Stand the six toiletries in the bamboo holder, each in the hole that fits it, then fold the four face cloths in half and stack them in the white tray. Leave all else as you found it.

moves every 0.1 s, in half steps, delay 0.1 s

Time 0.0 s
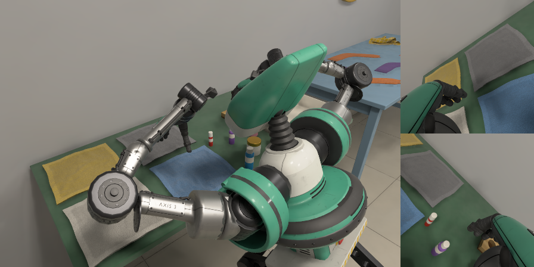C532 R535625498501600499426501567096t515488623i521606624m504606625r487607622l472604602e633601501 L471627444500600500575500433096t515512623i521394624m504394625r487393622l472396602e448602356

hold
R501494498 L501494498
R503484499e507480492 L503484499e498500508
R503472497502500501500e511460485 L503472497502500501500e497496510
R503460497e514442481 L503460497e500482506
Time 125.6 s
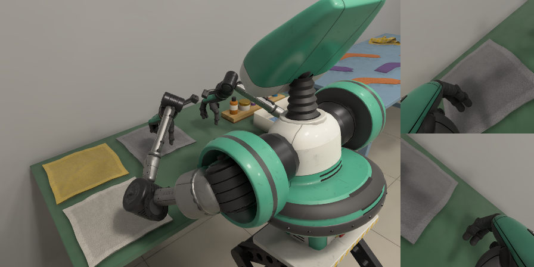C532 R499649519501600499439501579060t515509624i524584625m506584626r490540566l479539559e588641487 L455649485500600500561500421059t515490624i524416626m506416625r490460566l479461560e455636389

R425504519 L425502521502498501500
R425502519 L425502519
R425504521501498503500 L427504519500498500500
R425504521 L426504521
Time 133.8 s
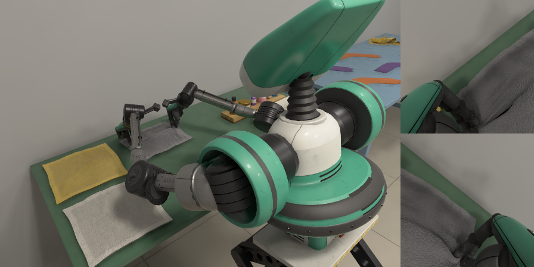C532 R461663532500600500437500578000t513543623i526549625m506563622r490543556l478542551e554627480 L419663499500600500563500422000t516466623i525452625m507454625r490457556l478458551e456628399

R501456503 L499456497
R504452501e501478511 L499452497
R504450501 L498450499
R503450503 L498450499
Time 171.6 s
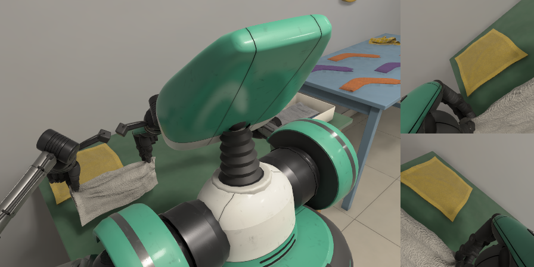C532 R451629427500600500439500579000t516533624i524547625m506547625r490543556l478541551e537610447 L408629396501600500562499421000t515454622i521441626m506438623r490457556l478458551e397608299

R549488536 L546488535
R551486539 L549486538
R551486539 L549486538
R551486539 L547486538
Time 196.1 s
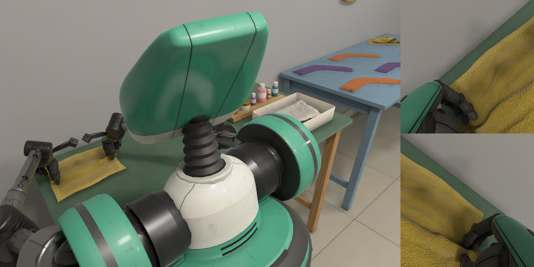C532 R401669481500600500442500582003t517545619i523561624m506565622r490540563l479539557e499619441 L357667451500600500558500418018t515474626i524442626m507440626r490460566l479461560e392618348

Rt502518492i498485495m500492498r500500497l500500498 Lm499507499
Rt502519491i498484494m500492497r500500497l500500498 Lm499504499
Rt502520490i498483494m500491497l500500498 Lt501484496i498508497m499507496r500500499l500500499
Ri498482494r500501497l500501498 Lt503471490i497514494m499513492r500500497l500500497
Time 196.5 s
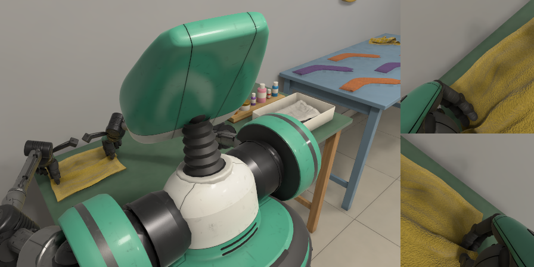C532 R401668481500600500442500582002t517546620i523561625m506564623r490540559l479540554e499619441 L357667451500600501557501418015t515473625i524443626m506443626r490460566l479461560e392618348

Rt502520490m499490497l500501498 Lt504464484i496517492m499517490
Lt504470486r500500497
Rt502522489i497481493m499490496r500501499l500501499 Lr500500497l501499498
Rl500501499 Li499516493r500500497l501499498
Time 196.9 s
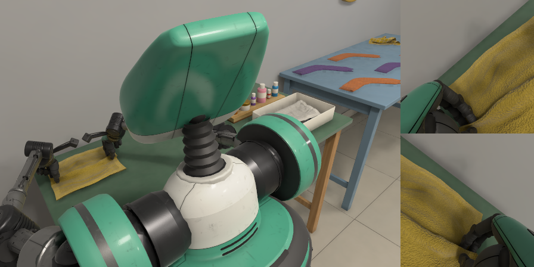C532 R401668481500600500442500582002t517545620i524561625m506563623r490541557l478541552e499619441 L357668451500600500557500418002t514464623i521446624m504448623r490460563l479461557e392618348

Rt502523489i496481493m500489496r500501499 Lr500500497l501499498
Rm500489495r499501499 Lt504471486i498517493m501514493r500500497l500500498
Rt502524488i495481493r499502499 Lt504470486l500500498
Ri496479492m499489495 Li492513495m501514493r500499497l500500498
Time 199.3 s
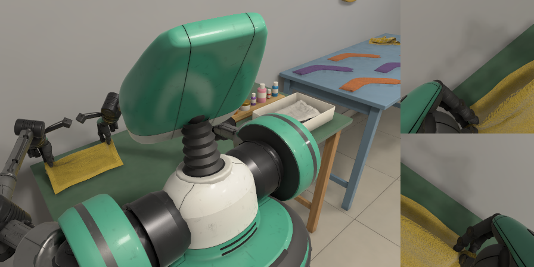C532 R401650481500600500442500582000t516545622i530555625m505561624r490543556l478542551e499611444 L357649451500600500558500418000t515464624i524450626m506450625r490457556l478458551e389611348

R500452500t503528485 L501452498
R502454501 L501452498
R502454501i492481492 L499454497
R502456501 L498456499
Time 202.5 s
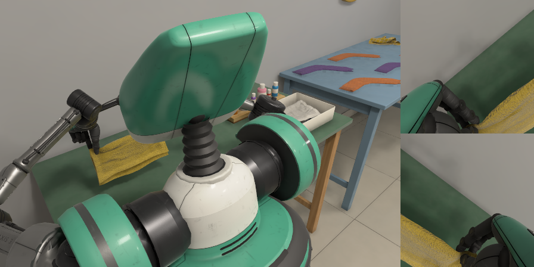C532 R455623462499600500441499581000t514546622i526557627m505561624r490543556l478542551e546609456 L411622431500600500559500419000t515464624i524451625m506450625r490457556l478458551e385604341

R553490483e549486492 L548492479
R544494486501498498500 L541494483
R537496488 L532494485
R528498492 L525496487
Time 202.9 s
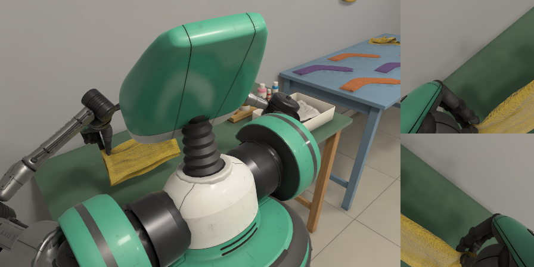C532 R464621459499600500440499580000t514546622i526557627m505561624r490543556l478542551e556608455 L420621428500600501560501420000t515464624i524451625m506450625r490457556l478458551e386603344

R520498496 L518498491
R513498500
R506498500
hold
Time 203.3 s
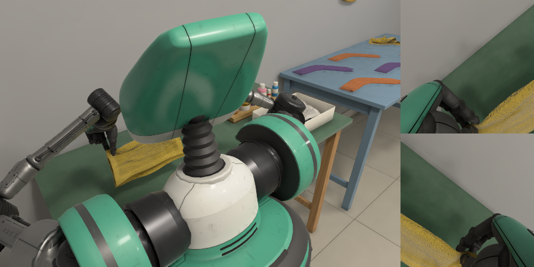C532 R469621457500600500440500580000t514546622i526557627m505561624r490543556l478542551e560607454 L425620426500600501560500420000t515464624i524451625m506450625r490457556l478458551e387603345

hold
hold
L499500497 B500498500
B499495500
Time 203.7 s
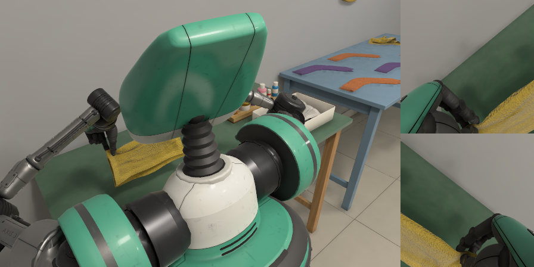C532 R469621457500600500440500580000t514546622i526557627m505561624r490543556l478542551e560607454 L424620426500600501560500420000t515464624i524451625m506450625r490457556l478458551e387603345

B499490500
B498486500
B497481500
B496477500
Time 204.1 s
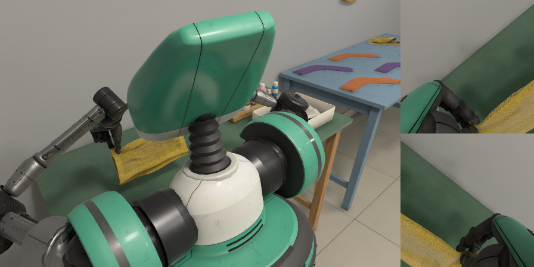C532 R472621459500600500440500580000t514546622i526557627m505561624r490543556l478542551e564607456 L427620428501600501560500420000t515464624i524451625m506450625r490457556l478458551e390603347

B496473500
B496469500
B495465500
B495461500
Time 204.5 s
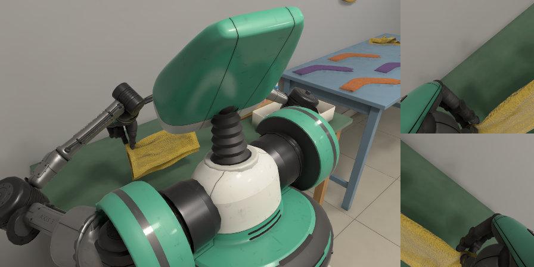C532 R483620465500600500440500580000t514546622i526557627m505561624r490543556l478542551e573607461 L439620435501600501560500420000t515464624i524451625m506450625r490457556l478458551e400603353

B494458500
B493455500
B493452500
R504500501 B493448500
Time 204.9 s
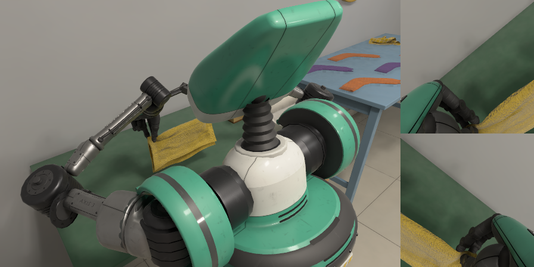C532 R499621475500600500440500580000t514546622i526557627m505561624r490543556l478542551e589607471 L455620444501600501560500420000t515464624i524451625m506450625r490457556l478458551e415603362

B492446499
B492444499
B492442500
B491441500
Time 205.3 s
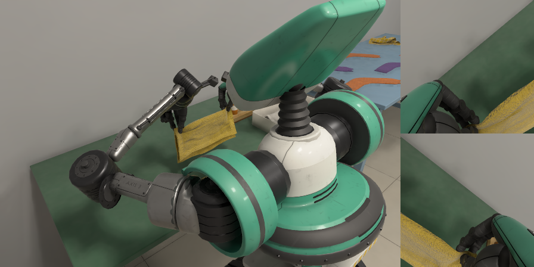C532 R520621487500600500440500580000t514546622i526557627m505561624r490543556l478542551e609607482 L475620457500600501559500420000t515464624i524451625m506450625r490457556l478458551e435603374

B491440500
B491439500
B491437500
B491437500
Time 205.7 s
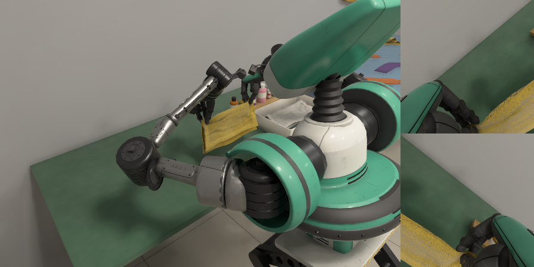C532 R542621500500600500440500580000t514546622i526557627m505561624r490543556l478542551e631607495 L498620470500600501559500420000t515464624i524451625m506450625r490457556l478458551e457603387

B491437500
B491438500
B491439499
B492440499
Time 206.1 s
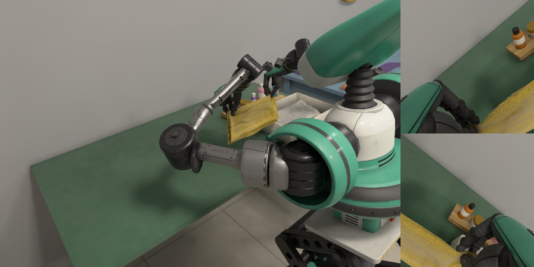C532 R565621514500600500440500580000t514546622i526557627m505561624r490543556l478542551e654607509 L521620484500600500559500420000t515464624i524451625m506450625r490457556l478458551e481603401

B492440500
B492442500
B492444500
B492447500
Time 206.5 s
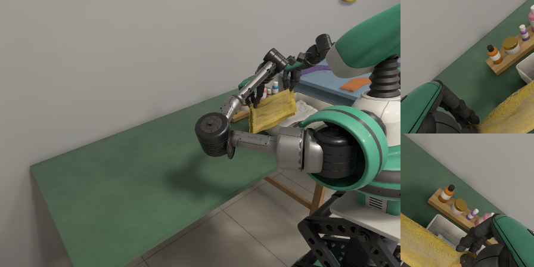C532 R587621528500600500440500580000t514546622i526557627m505561624r490543556l478542551e676607522 L543620497500600500559500419000t515464624i524451625m506450625r490457556l478458551e503603414

B492449500
B493452500
B494455500
B494458500
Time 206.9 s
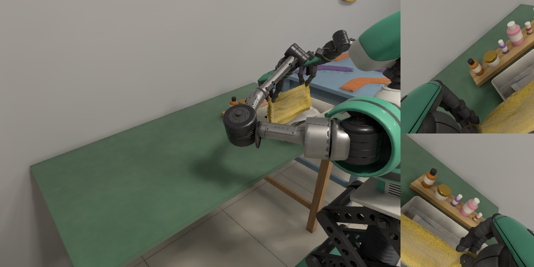C532 R606621538500600500440500580000t514546622i526557627m505561624r490543556l478542551e696607534 L562620508500600501559500419000t515464624i524451625m506450625r490457556l478458551e522603426

B494461499
B495465500
B496469500
B496473500
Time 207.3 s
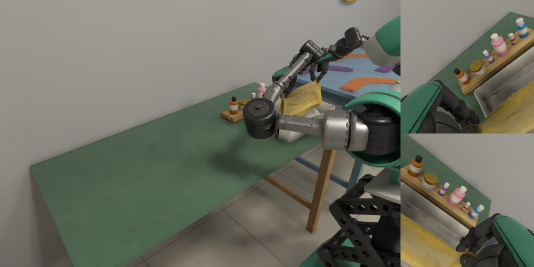C532 R620621547500600500440500580000t514546622i526557627m505561624r490543556l478542551e710607542 L576620516500600500559500419000t515464624i524451625m506450625r490457556l478458551e536603434

B496477500
B497482500
B498486500
B499490500
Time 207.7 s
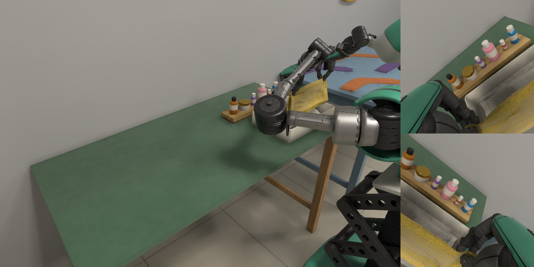C532 R628621551500600500440500580000t514546622i526557627m505561624r490543556l478542551e719607547 L584620521500600500559500419000t515464624i524451625m506450625r490457556l478458551e545603440

hold
hold
hold
hold
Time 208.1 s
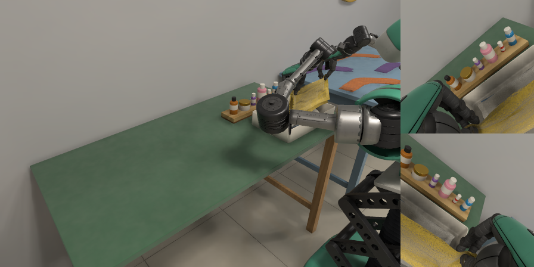C532 R630621552500600500440500580000t514546622i526557627m505561624r490543556l478542551e721607549 L585620522500600500559500419000t515464624i524451625m506450625r490457556l478458551e547603441

hold
hold
hold
hold
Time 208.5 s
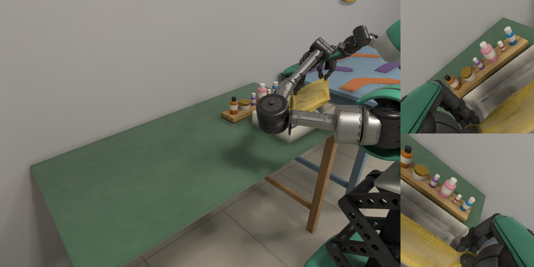C532 R630621552500600500440500580000t514546622i526557627m505561624r490543556l478542551e721607549 L585620522500600500559500419000t515464624i524451625m506450625r490457556l478458551e547603441

hold
R500500500 L500500500
hold
hold
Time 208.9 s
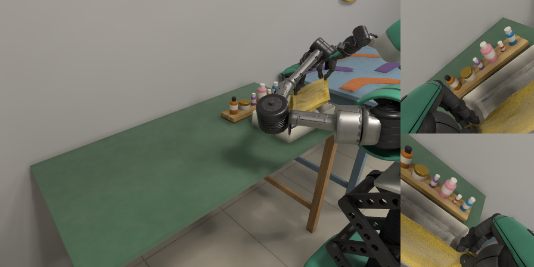C532 R629621552500600500440500580000t514546622i526557626m505561624r490543556l478542551e721607549 L585620522500600500559500419000t515464624i524451625m506450625r490457556l478458551e547603441

L499500497
hold
hold
hold
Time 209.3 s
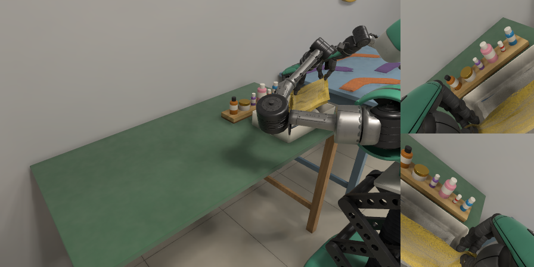C532 R629621552500600500440500580000t514546622i526557626m505561624r490543556l478542551e721607549 L585620522500600500559500419000t515464624i524451625m506450625r490457556l478458551e547603441

hold
hold
hold
hold
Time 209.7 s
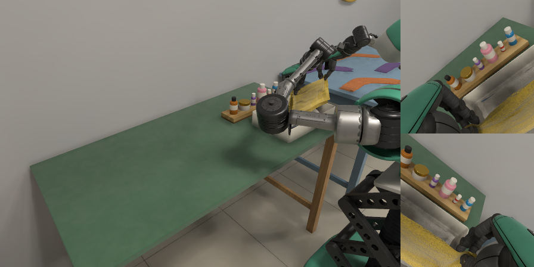C532 R629621552500600500440500580000t514546622i526557626m505561624r490543556l478542551e721607549 L585620522500600500559500419000t515464624i524451625m506450625r490457556l478458551e547603441

hold
hold
hold
R503506497 L499506497
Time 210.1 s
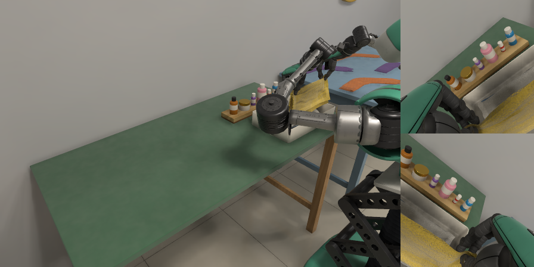C532 R629621552500600500440500580000t514546622i526557626m505561624r490543556l478542551e721607549 L585620522500600500559500419000t515464624i524451625m506450625r490457556l478458551e547603441

R502514494 L497514497
R502522492 L495526496500498500500
R502530492 L492532498
R504534495500498500500 L494534498
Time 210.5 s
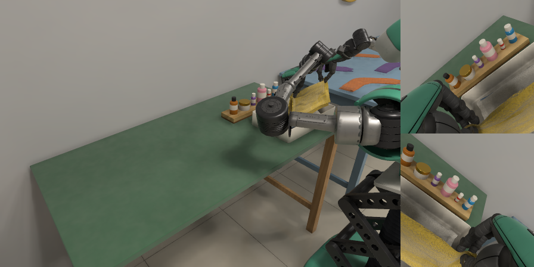C532 R630624551500600500440500580000t514546622i526557627m505561624r490543556l478542551e722608548 L585624521500600501560500420000t515464624i524451625m506450625r490457556l478458551e547604440

R503534497 L497534497
R503536499 L499536497
R499536502 L498536499
R495532509 L492532506
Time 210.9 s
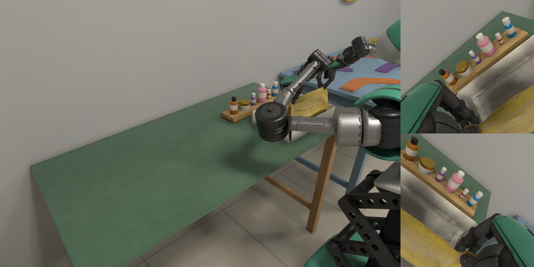C532 R630631550500600500440500580000t514546622i526557627m505561624r490543556l478542551e725610547 L585631521500600500560500420000t515464624i524451625m506450625r490457556l478458551e547608438

R491526516 L485526514
R487522521 L481524519
R485520522 L481520521
R484520524 L481520521
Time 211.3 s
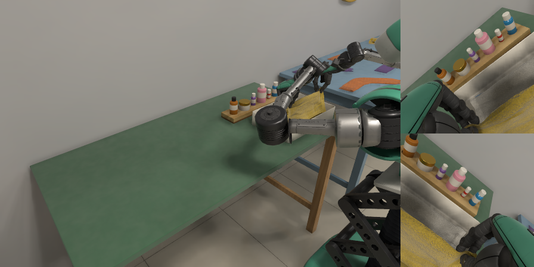C532 R627637553500600500440500580000t514546622i526557627m505561624r490543556l478542551e724612547 L582637525500600500560500420000t515464624i524451625m506450625r490457556l478458551e547611438

R484520524 L481520521
R484520524 L480520523e501500503
R483518526 L480518523
R482518526 L481518521
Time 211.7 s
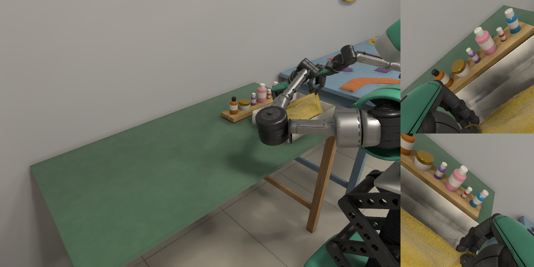C532 R623641558500600500440500580000t514546622i526557627m505561624r490543556l478542551e722614547 L578641529500600500560500420000t515464624i524451625m506450625r490457556l478458551e548612439

R484520524 L481520521
R484520524 L481520521
R484520524 L480520523
R483520526 L480520523
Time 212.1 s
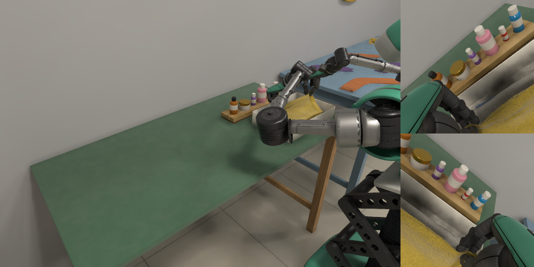C532 R619645563500600500440500580000t514546622i526557627m505561624r490543556l478542551e719616548 L574644534500600500560500420000t515464624i524451625m506450625r490457556l478458551e548613440

R484520524 L481520521
R484520524 L481520521
R485520522e487502502 L481520521
R485518521 L482518517
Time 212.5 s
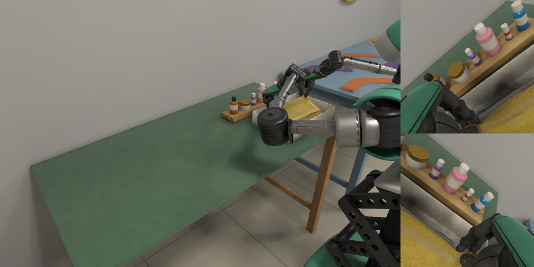C532 R616649568500600500440500580000t514546622i526557627m505561624r490543556l478542551e716618548 L571648539500600500560500420000t515464624i524451625m506450625r490457556l478458551e550614442

R490516518 L485516514
R494512513 L488512511
R495508511 L491508508
L495506503
